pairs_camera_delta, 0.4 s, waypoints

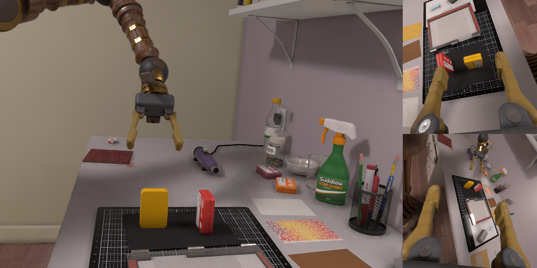R -349 -121 449, 37 25 90, 92 -25 -31, 100. L -99 17 888, 8 81 -59, -98 -4 -19, 88. Camera 392, 8 -97 -21

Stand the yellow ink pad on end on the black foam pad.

R: position x=+0 y=+0 z=+0 rotation rx=-0.1 ry=+0.1 rz=+0.0 | L: position x=-1 y=-25 z=+12 rotation rx=-0.2 ry=+0.2 rz=+0.2 grip=+12
